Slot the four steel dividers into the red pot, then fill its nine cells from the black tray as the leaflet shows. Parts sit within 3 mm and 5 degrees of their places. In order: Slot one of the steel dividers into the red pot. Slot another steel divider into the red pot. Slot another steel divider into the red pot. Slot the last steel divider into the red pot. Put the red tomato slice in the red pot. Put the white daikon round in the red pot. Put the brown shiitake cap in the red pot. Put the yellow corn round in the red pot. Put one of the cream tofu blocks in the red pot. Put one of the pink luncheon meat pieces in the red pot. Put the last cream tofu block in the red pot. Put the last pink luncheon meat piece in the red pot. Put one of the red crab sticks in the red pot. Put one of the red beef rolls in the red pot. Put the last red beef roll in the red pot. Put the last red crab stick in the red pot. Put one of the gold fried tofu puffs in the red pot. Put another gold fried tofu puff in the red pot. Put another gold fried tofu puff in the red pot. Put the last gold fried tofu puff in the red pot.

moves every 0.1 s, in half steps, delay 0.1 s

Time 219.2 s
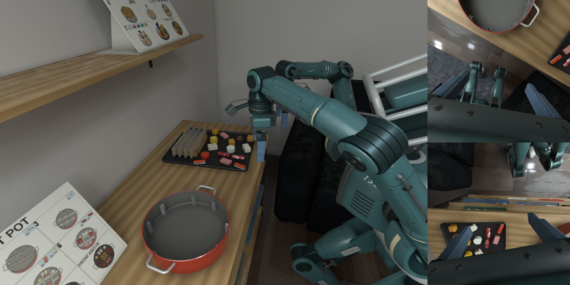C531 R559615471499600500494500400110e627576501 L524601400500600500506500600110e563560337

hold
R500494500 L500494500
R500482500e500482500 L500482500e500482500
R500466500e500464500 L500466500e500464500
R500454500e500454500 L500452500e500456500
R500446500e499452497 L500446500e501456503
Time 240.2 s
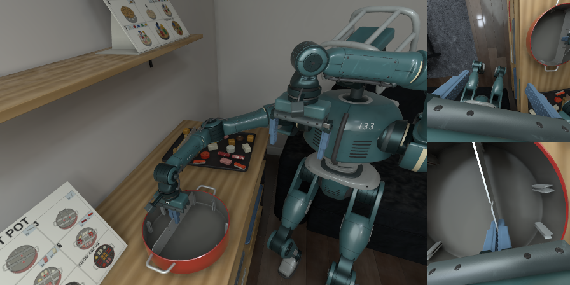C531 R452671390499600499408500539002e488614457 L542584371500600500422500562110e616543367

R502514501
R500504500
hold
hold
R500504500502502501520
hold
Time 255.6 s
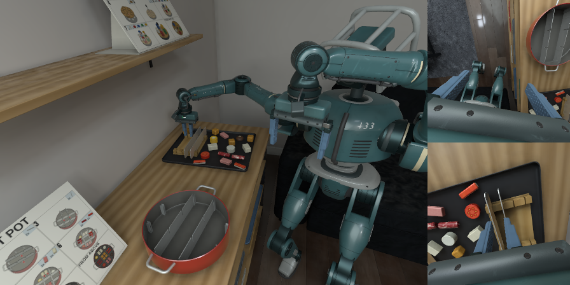C531 R452651520499600500404499528022e527595537 L542584371500600500422500562110e616543367

R486498590500498500500e494504498
R490500568500498500500
R495500547
R497500522
hold
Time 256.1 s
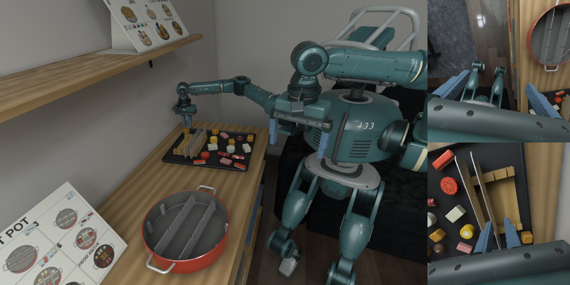C531 R450650540499600500404499526022e526595537 L542584371500600500422500562110e616543367

hold
R500500500
R503502499
R509518492
R518536485
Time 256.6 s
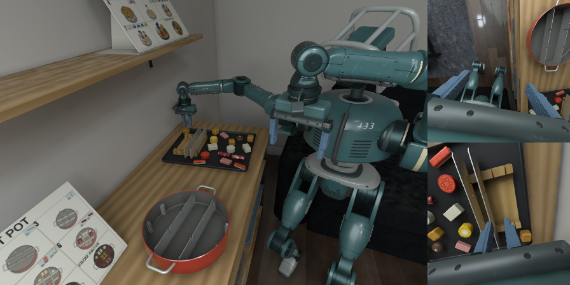C531 R450651540499600501404499526022e526595537 L542584371500600500422500562110e616543367

R524550479
R527556477
R518556485
R508554494
R501548498e498516499
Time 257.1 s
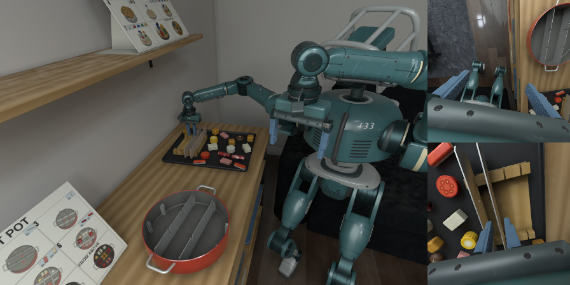C531 R455665535499600501404499526022e530596539 L542584371500600500422500562110e616543367

R500538500
R500522500
hold
hold
hold
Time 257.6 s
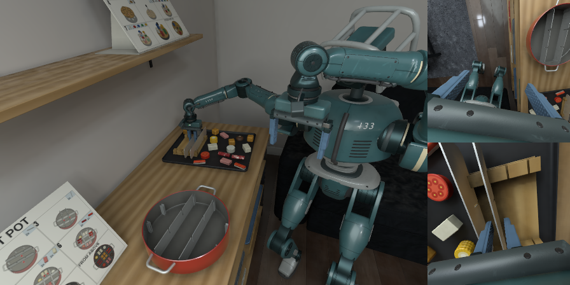C531 R456672535499600501404499526022e529598539 L542584371500600500422500562110e616543367

R500500500500500500478
hold
hold
hold
hold
hold
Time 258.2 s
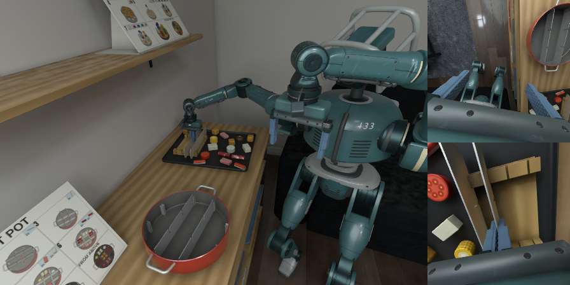C531 R456672535499600501404499526002e529598539 L542584371500600500422500562110e616543367

R500486500
R500462500
R500436500
R500418500
R500420494500498500500e506488502
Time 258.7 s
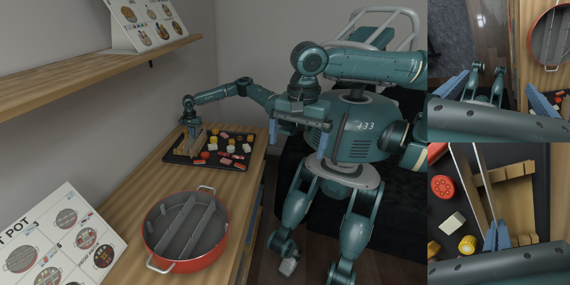C531 R455662535499600501404499526002e531595539 L542584371500600500422500562110e616543367

R500434481500496500500e502494501
R500452458500490500500
R500464430500482500500
R502474408500476500500
R501486397500474500500
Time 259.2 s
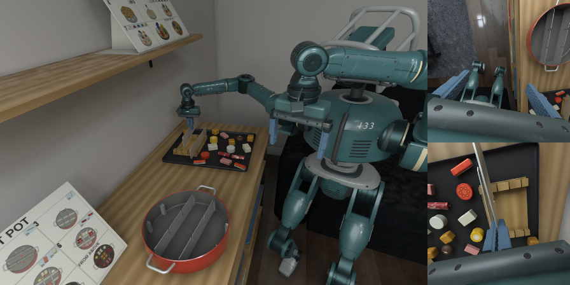C531 R456648523499600501401499516002e530593539 L542584371500600500422500562110e616543367

R500496392500472500500e471510486
R499500390500470500500
R500502392500472500500
R502504389499472497500
R502504389498472499500
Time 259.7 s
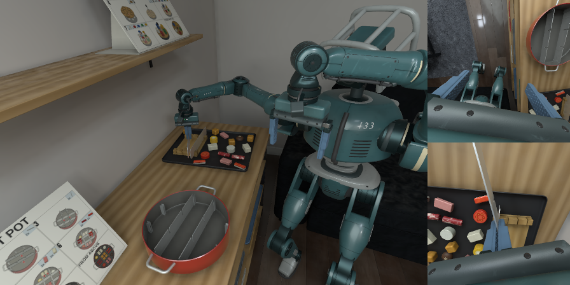C531 R456647494499600501400499490002e519595533 L542584371500600500422500562110e616542367

R501504391500472500500
R501504391500472500500
R501504391500470500500
R501504391500470500500
R500502392500472500500
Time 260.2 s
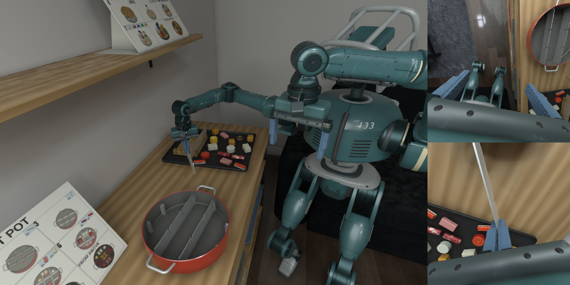C531 R456649464499600501407499464002e505600520 L542584371500600500422500562110e616542367

R501502391498472499500
R500504388498472499500
R501504391500472500500
R502502389499472502500
R502502389499472502500e467514411
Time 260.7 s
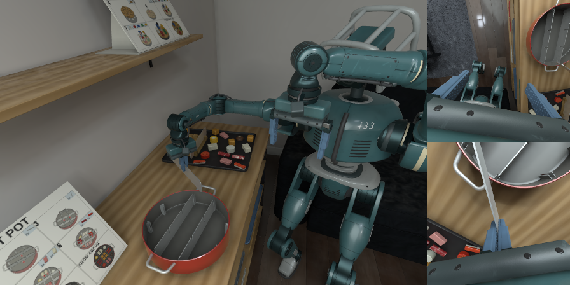C531 R457650434499600501420500440002e492607498 L542584371500600500422500562110e616542367

R501504391500472500500e473508406
R499504390500470500500e479506404
R502504389498470499500
R501502391497472501500
R501504391499472502500
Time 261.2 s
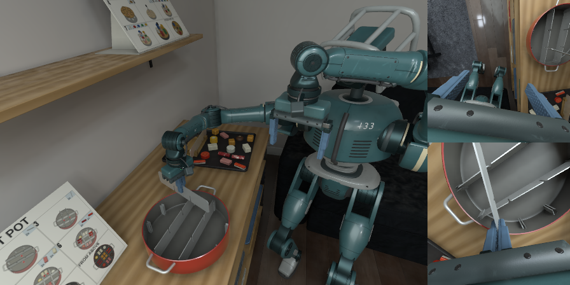C531 R457651404499600500439499421002e486609470 L542584371500600500422500562110e616543367

R502504395500474500500
R501504397498474499500
R500502411497478501500
R500500437499484502500
R499498464500490500500
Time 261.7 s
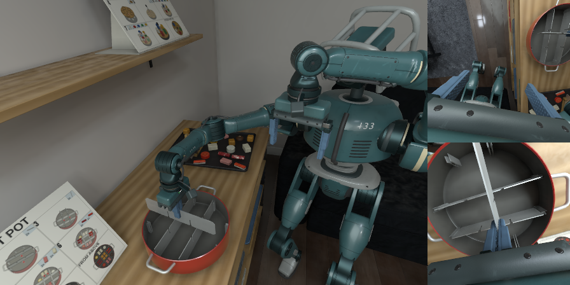C531 R458652378499600500458499409002e490608445 L542584371500600500422500562110e616543367

hold
hold
R499500502
R500500500
R500508500
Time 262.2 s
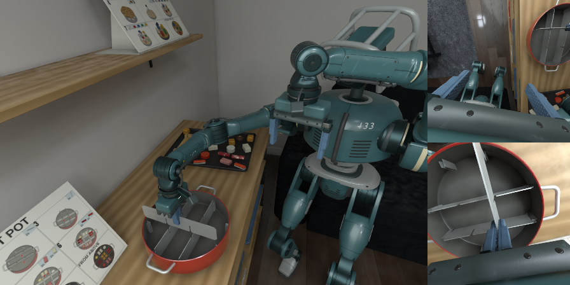C531 R458652375499600500461499408002e491607443 L542584371500600500422500562110e616543367

R502526501
R502536501
R500534500
R500530500
R500526500
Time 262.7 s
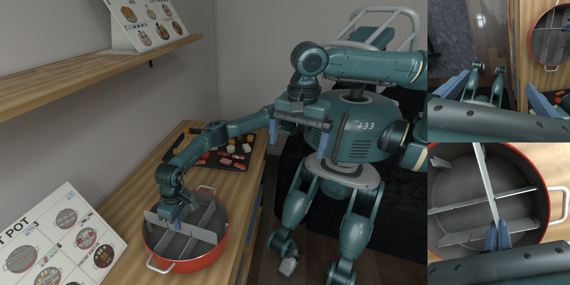C531 R458660375499600500461499408002e491611443 L542584371500600500422500562110e616543367

R500524500
R500524500
R500526500
R500526500
R500530500
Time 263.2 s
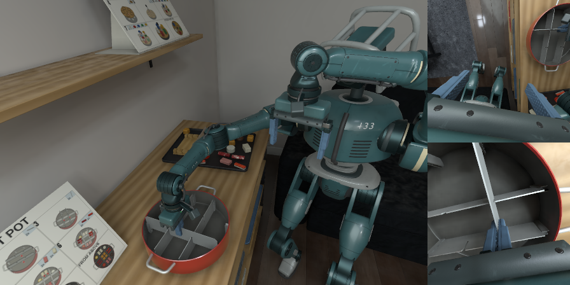C531 R458667375499600500461499408002e492614443 L542584371500600500422500562110e616543367

R500530500
R500522500
hold
R500504500
hold
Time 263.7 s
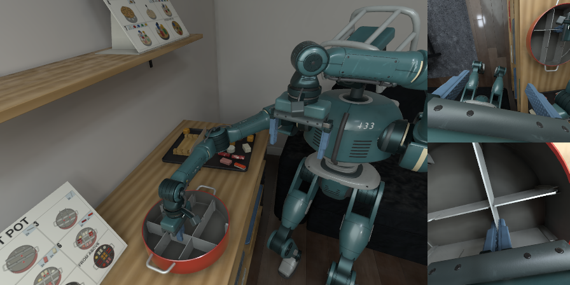C531 R458672375499600499461499408002e492616443 L542584371500600500422500562110e616543367

hold
R500504500500500500520
hold
hold
hold
hold
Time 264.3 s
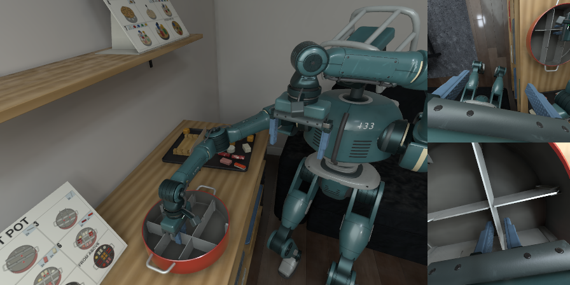C531 R458673375499600499461499408022e492616443 L542584371500600500422500562110e616543367

hold
R500488500
R500464500
R499444502
R501436504500502500500
R500438519500506500500
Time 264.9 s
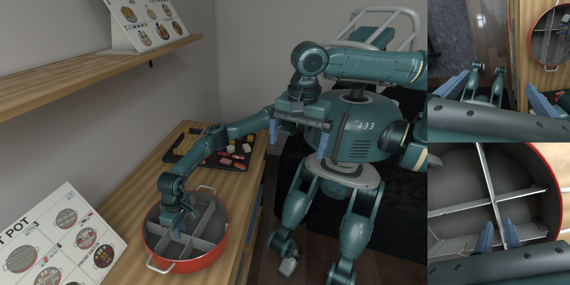C531 R458663376499600499461499408022e491612444 L542584371500600500422500562110e616543367

R500446538500510500500
R500460563500516500500
R500470589500522500500
R499480603500526500500
R500490608501526498500
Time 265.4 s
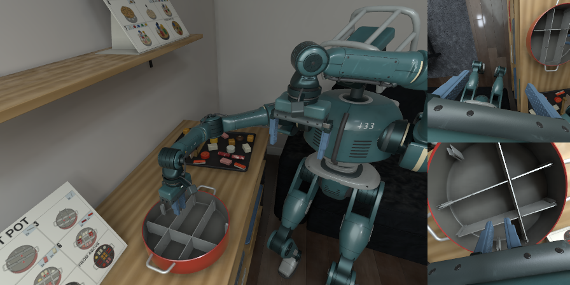C531 R458652394498600499446498416022e487609464 L542584371500600500422500562110e616543367

R502496608503526499500
R502498608503528499500
R502498608500528500500
R502498608500528500500
R500498608501526498500
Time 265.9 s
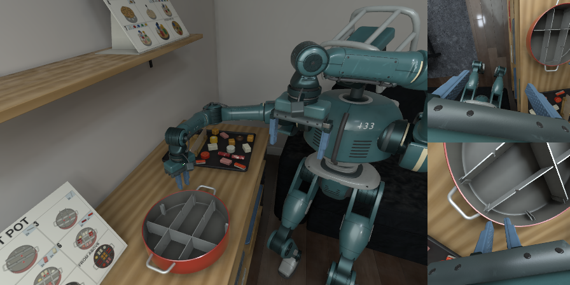C531 R458652424498600500426498433022e490608492 L542584371500600500422500562110e616543367

R500500606501526498500
R502500608500528500500
R502498608500528500500
R502498608501528498500
R500498606501526498500
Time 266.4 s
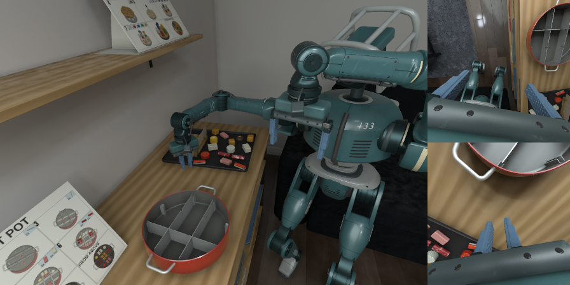C531 R458651453499600500411499454022e501602515 L542584371500600500422500562110e616543367

R500498606500526500500
R502498608500528500500
R502498608502528501500e555480550
R500498608502528501500e556488546
R500498608500526500500
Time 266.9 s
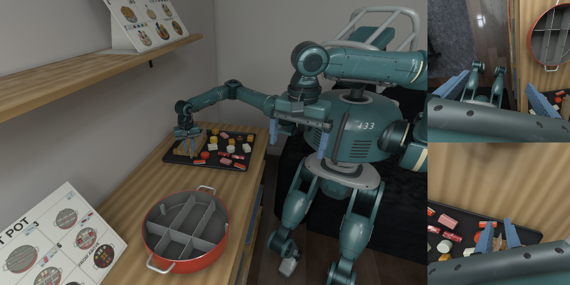C531 R458651482498600500402499478022e517596531 L542584371500600500422500562110e616543367

R502500608500526500500
R501500610500528500500
R500498608500528500500
R500498606500528500500
R502498606500526500500e533496515
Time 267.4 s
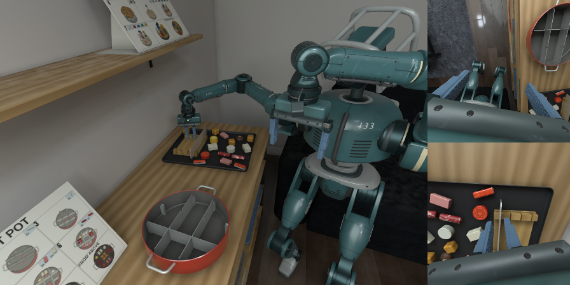C531 R458651512499600500400499503022e529592538 L542584371500600500422500562110e616543367

R503498604501526498500e523504512
R500498599500526500500
R499500584502522501500
R500500561502516501500
R501500534
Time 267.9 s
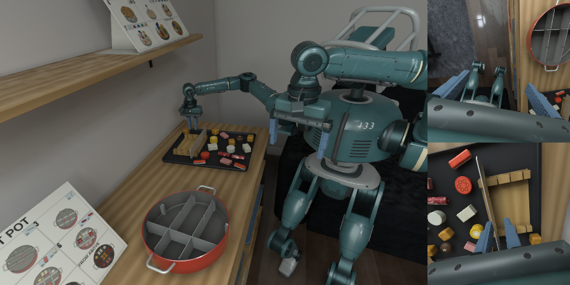C531 R458651536499600500403499524022e534592540 L542584371500600500422500562110e616543367

R499500515
R499500502500502500500
hold
hold
R509518492
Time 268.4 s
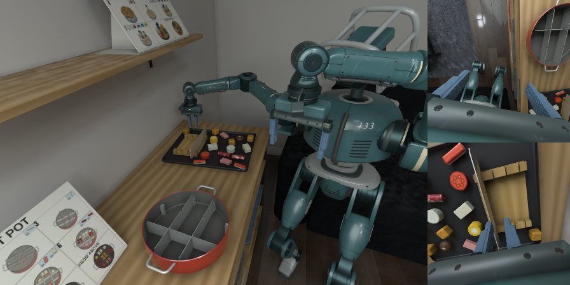C531 R458651537499600500403499526022e534592540 L542584371500600500422500562110e616543367

R520538484
R526550479500502500500
R526556479
R517556487e509514505
R506554494e499518502
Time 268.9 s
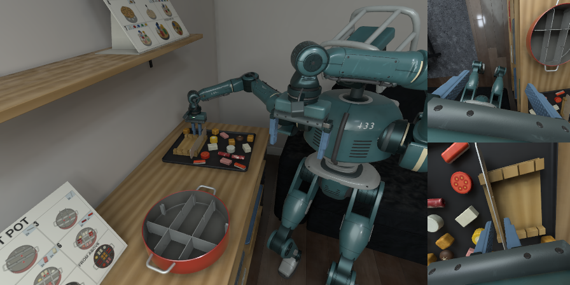C531 R464664533499600501404499527022e538593542 L542584371500600500422500562110e616543367

R501548498
R500538500
R500520500
R500506500
hold
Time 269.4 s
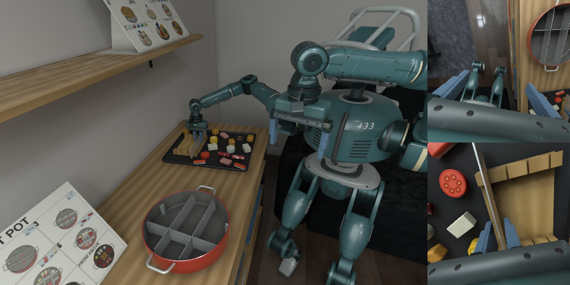C531 R464672532499600500404499527022e536595542 L542584371500600500422500562110e616543367

hold
R500500500500500500478
hold
hold
hold
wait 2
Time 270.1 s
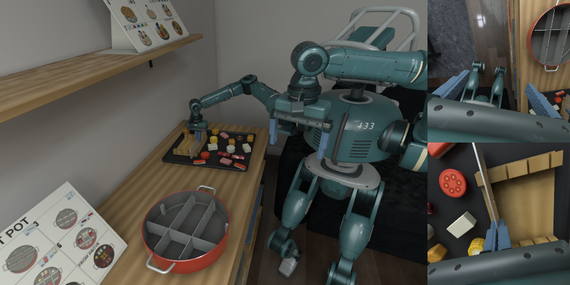C531 R464672532499600500404499527002e536595542 L542584371500600500422500562110e616543367

R500486500
R500462500
R500434500
R500416500e514484503
R499418491500504500500e508486501
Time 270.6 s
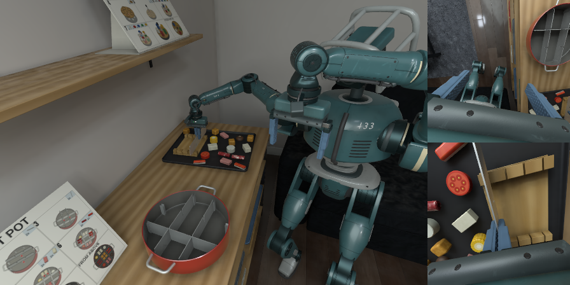C531 R464662533499600500404499527002e538592542 L542584371500600500422500562110e616543367

R497434478500510500500e501486498
R498452457500516500500e491486495
R495464435500526500500e484492492
R493476420501534498500
R491486413501536498500
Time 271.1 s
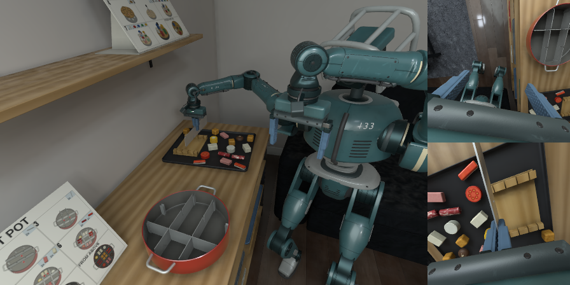C531 R463647522499600501409499542002e535589540 L542584371500600500422500562110e616543367

R492496411500538500500
R493500409500538500500
R493502409500538500500e460512482
R492502411500538500500
R493502409497538501500
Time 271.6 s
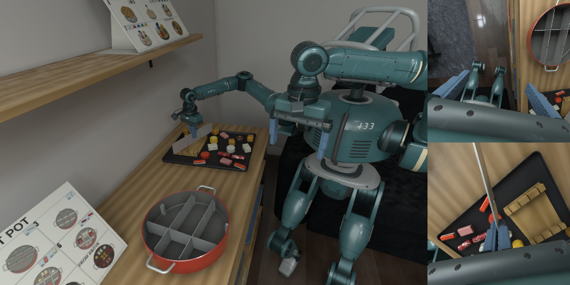C531 R461647497500600501429499571002e524591535 L542584371500600500422500562110e616543367

R493504409500538500500
R493504409500538500500
R492504411500538500500
R492502411499538502500
R492502411499538502500
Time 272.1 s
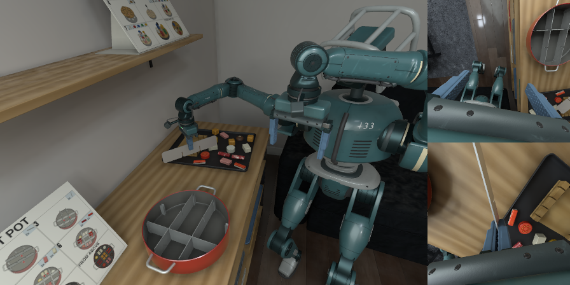C531 R459648473500600500459500591002e511596525 L542584371500600500422500562110e616543367

R494504411498538499500
R493504409498538499500
R493504409500538500500
R492502411501538503500
R493502413499536502500
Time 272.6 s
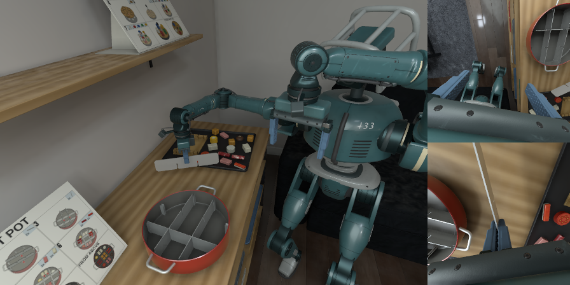C531 R457649448500600500493500600002e497605509 L542584371500600500422500562110e616543367

R495502416500536500500
R495502429500530500500e472516438
R496502448499522502500
R497500472499512502500
R499498489500504500500
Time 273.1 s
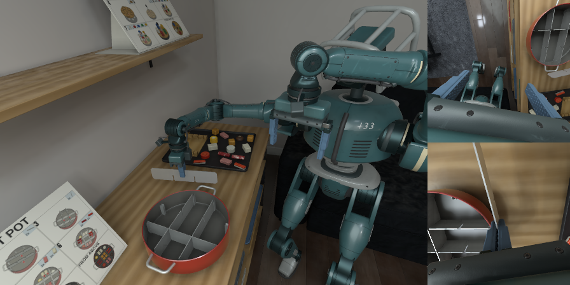C531 R456650430499600500520501598002e491609495 L542584371500600500422500562110e616543367

hold
R500498500
hold
B501501499
B504505497
B508510495
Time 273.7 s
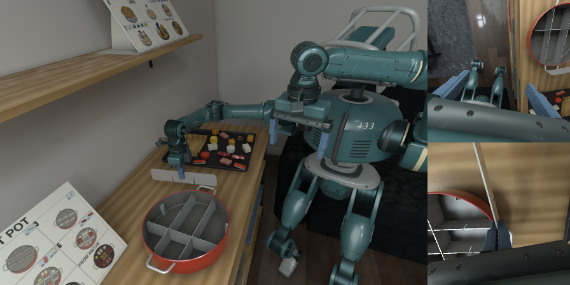C531 R456650429499600500521501598002e491609494 L542584371500600500422500563110e615543366

B512516492
B515521490
B519525487
B522529485
B524532483
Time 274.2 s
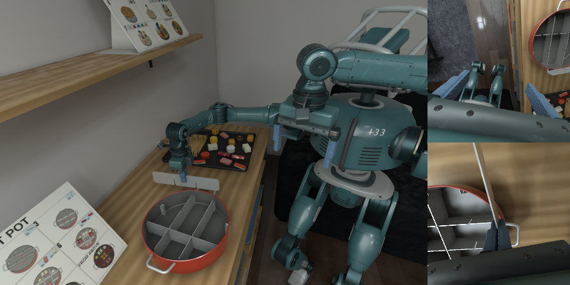C531 R459650421499600500525501597002e497609485 L542584360500600500425500566110e616543352

B526534482
B527535482
B527535482
B527536481
B527535481
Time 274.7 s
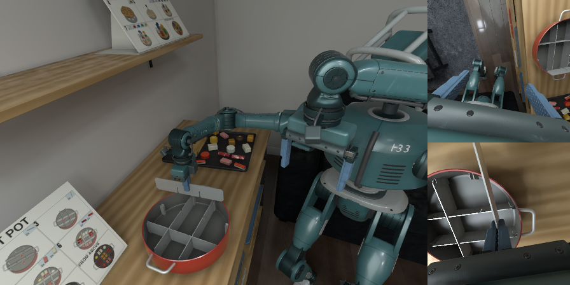C531 R463650409499600500532500595002e506609470 L542584342500600500429500571110e615543329

B525533483
B523530484
B520527486
B517522488
B514518491
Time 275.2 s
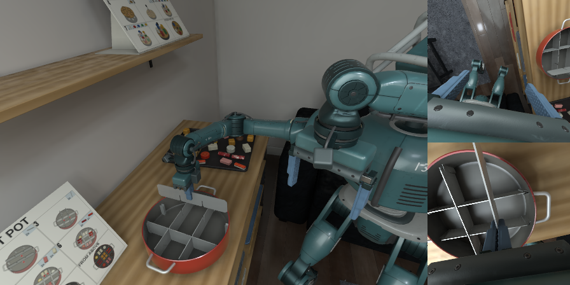C531 R466650398499600500537500593002e512609457 L541584327500600500434500575110e613543310

B510513493
B505508496
hold
hold
hold
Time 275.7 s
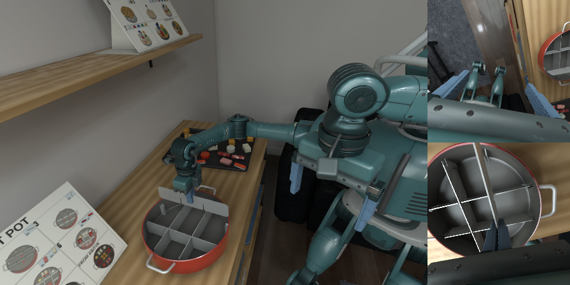C531 R467650396499600500539500592002e513609454 L541584324500600500435500576110e612543305

hold
hold
R498518499
R496538501
R496544501
R498540499
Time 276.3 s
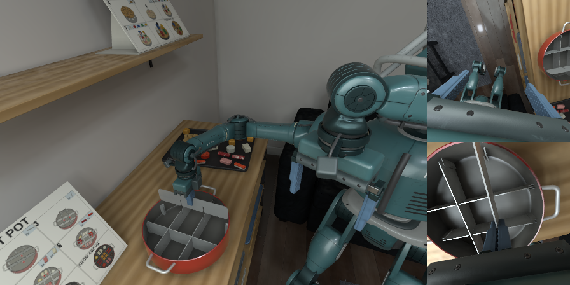C531 R466656396499600500539500592002e514611455 L540584324500600500435500576110e612543305

R500534500
R502528501
R500526500
R500526500
R500528500
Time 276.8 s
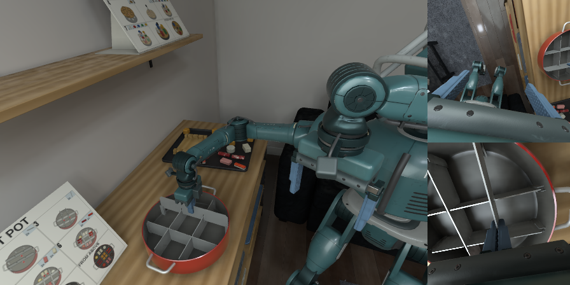C531 R466665396499600500539500592002e514613455 L541584324500600500435500576110e612543305

R500530500
R500532500
R500530500
R502518501
hold
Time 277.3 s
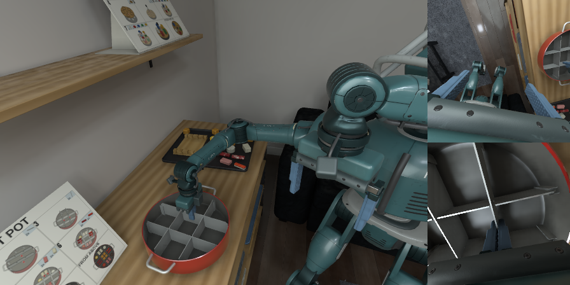C531 R466673396499600500539501592002e514614455 L541584324500600500435500576110e612543305

hold
R500504500500500500520
hold
hold
R500500500
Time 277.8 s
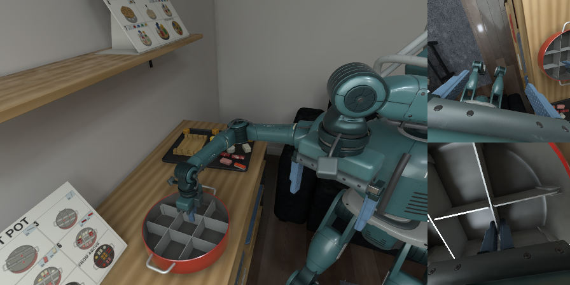C531 R466673396499600499538501592016e514614455 L541584324500600500435500576110e612543305

hold
hold
R500496500
R500476500
R500454500
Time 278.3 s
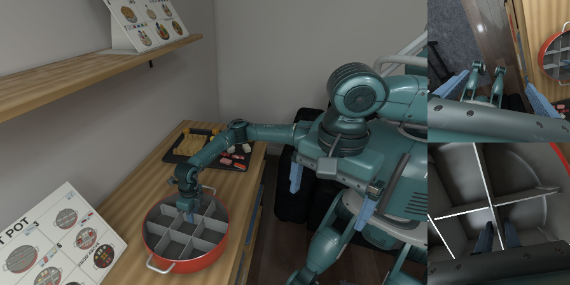C531 R466671396499600500538501592022e514614455 L540584324500600500435500576110e612543305

R499440502
R501438509500498500500
R502446524500494500500
R502458543500490500500
R504472569500484500500
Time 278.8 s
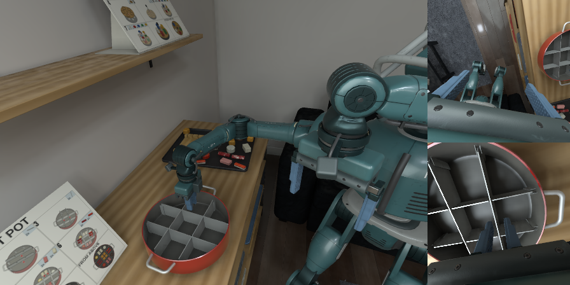C531 R466657401499600500535501594022e516610459 L541584323500600500435500576110e612543305

R506482589500480500500
R507492599501478498500
R507500604501476498500
R507506604500476500500
R507506606500476500500
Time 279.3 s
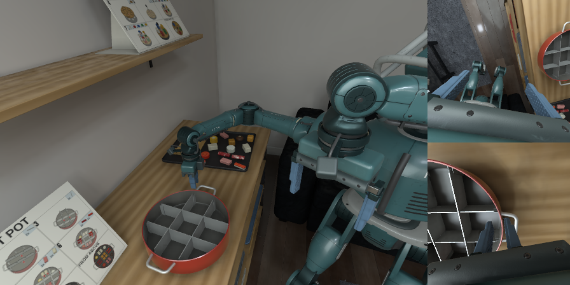C531 R468655427499600500515500599022e528601473 L541584324500600500435500576110e612543305

R507506606500476500500
R505508603500476500500
R507508604500476500500e542478527
R508506602500476500500e538488524
R506506601500476500500e532486517
